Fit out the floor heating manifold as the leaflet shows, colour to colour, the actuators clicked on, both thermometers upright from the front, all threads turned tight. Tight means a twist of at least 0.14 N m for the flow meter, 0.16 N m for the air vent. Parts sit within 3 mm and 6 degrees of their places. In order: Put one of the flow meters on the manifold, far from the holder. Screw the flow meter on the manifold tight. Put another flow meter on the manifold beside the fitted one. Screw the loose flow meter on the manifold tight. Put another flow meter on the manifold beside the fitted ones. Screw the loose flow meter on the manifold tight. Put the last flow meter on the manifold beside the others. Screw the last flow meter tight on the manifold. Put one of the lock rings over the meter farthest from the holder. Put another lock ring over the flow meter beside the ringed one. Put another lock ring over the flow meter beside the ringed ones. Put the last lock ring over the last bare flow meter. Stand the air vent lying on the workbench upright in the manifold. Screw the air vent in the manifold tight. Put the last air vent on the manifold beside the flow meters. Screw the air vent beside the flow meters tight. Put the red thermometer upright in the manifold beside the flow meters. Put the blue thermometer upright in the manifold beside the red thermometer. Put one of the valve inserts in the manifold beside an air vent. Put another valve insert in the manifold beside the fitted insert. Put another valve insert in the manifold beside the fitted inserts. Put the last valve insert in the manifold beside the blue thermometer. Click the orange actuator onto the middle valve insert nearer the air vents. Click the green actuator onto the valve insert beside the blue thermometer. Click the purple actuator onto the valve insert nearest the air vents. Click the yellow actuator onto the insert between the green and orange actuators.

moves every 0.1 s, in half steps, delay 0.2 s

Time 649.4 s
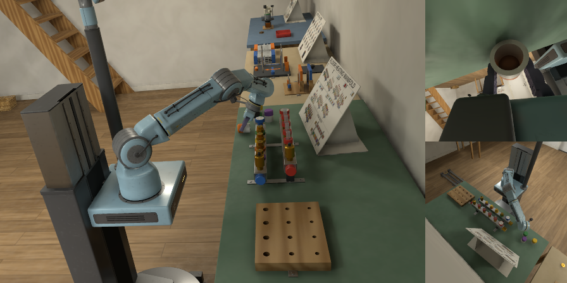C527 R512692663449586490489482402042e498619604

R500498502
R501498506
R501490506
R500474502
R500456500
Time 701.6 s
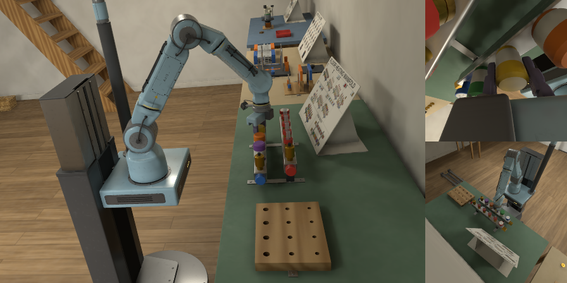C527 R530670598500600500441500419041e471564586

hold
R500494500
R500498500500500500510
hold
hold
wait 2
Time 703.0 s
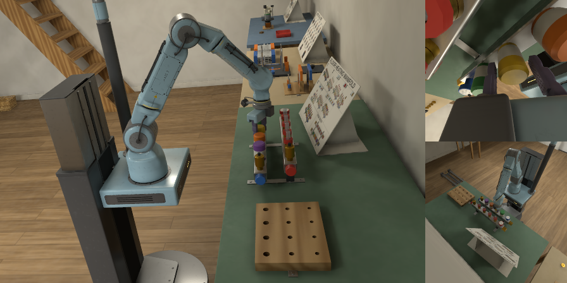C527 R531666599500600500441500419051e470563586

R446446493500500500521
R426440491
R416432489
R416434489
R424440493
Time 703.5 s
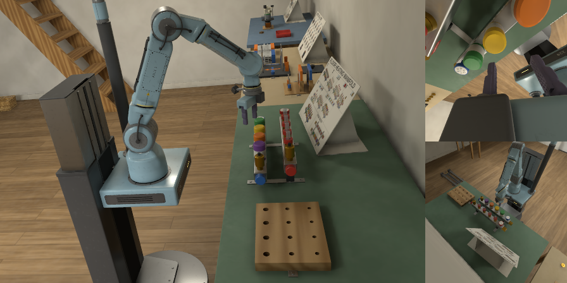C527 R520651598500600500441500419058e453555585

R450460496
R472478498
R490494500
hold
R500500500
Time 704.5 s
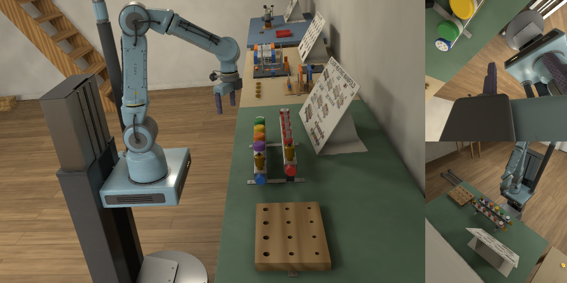C527 R503637596500600500441500419072e432549585

hold
hold
hold
hold
hold
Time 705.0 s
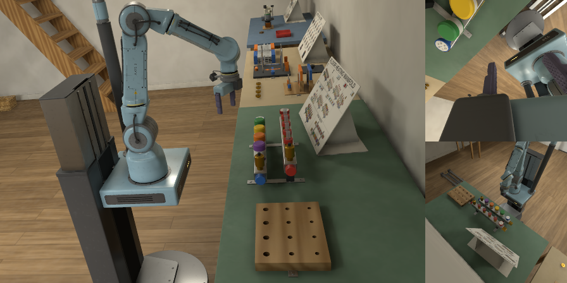C527 R503637596500600500441500419072e432549585

done
